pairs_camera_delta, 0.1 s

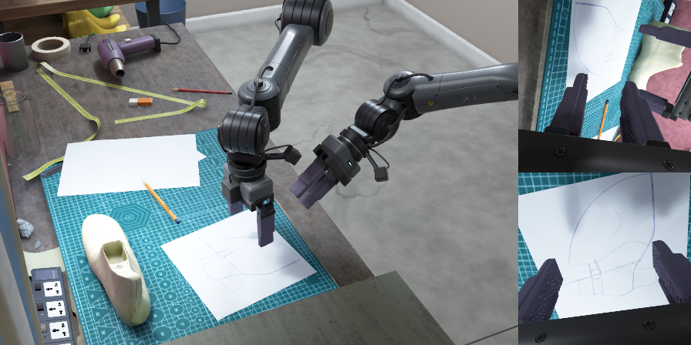R -16 94 1186, 3 78 62, 55 51 -66, 94. L 85 45 1232, -71 70 -4, -45 -50 -75, 36. Base. Camera 1640, 1 -80 -60

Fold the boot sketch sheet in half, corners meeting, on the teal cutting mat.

R: position x=+0 y=+5 z=+4 | L: position x=+0 y=+5 z=+4 | base forward=+0 left=+0 turn_left=+0.0
